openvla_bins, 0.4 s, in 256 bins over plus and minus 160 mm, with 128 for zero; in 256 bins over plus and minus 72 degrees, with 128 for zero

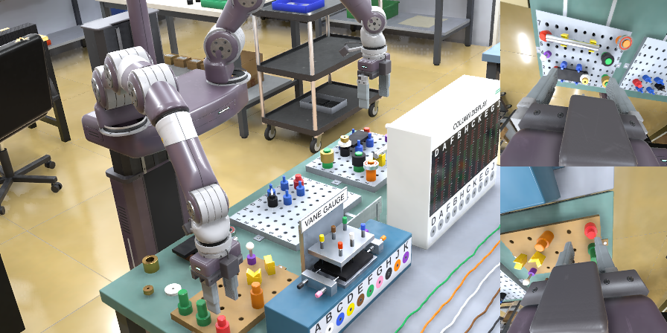R -55 266 1259, 10 88 46, -67 41 -62, 41. L 353 -196 1792, 9 89 46, -67 39 -63, 94. Base. Camera 892, -10 -89 -46

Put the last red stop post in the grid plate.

126 148 125 128 128 128 111 128 128 128 128 128 128 255 128 128 128
